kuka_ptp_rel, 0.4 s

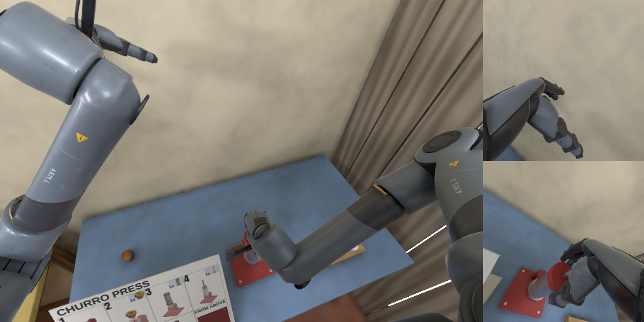R joints 65 54 -119 127 4 -72 124, 402 -95 1051, 0 -1 -100, 100 -3 0, 68, tips 17 5 124, 27 89 125, 6 89 125, -13 41 61. L joints 43 31 -23 129 0 -99 110, 599 131 1535, 74 -45 -50, -58 -80 -13, 96, tips 17 13 122, 29 -106 123, 6 -107 125, -18 -107 121. Torso joints 943. Base. Camera 128 -13 1697, 67 -11 -74, -17 -99 0

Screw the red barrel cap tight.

R: PTP_REL {A1 8.24, A2 8.38, A3 -7.13, A4 -8.47, A5 -19.03, A6 45.90, A7 -23.99}
R: GRIP(67.1)
R: SET_middle({middle_x 0.0, middle_y -1.1, middle_z 0.0})
R: SET_ring({ring_x 0.4, ring_y -0.2, ring_z 3.6})
L: PTP_REL {A1 -0.09, A2 0.02, A3 0.02, A4 0.01, A5 -0.01, A6 0.08, A7 0.00}
